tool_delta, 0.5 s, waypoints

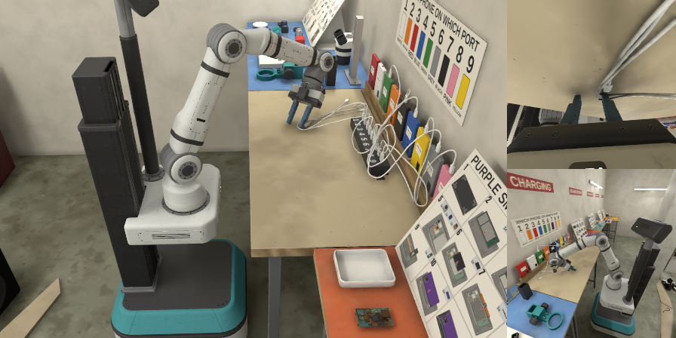R 133 755 1306, -39 75 -54, 82 2 -57, 37. Base. Camera 772, -1 59 81, 100 1 0

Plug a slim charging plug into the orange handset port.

R496488504500500500499 B500500500
